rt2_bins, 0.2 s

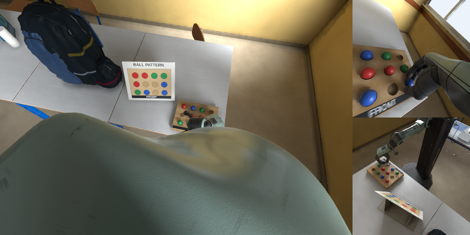R 470 91 811, 0 0 -100, 93 -37 0, 29, tips 20 31 149, 31 78 150, 8 80 150, -14 51 68. Camera 79 35 1717, 33 24 -91, 59 -81 0

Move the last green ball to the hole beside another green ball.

0 128 128 129 128 128 128 172 128 129 128 128 128 128 128 127 128 128 126 132
